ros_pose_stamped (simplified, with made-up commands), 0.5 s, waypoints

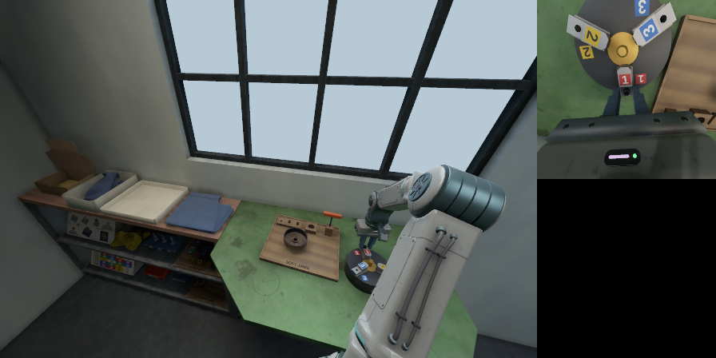R 473 -329 89, 1 -1 -100, 24 97 -1, 22. Base. Camera 12 137 736, 84 -13 -53, -15 -99 0
pose: {position: {x: 0.4731, y: -0.3286, z: 0.0891}, orientation: {x: 0.121, y: 0.993, z: -0.003, w: 0.003}}
gripper: {position: 0.0219}
base: {forward: 0.0000, left: 0.0000, turn_left: 0.000}

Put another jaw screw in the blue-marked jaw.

pose: {position: {x: 0.4743, y: -0.3273, z: 0.1078}, orientation: {x: 0.122, y: 0.993, z: -0.003, w: 0.003}}
gripper: {position: 0.0205}
base: {forward: -0.0001, left: 0.0000, turn_left: 0.000}
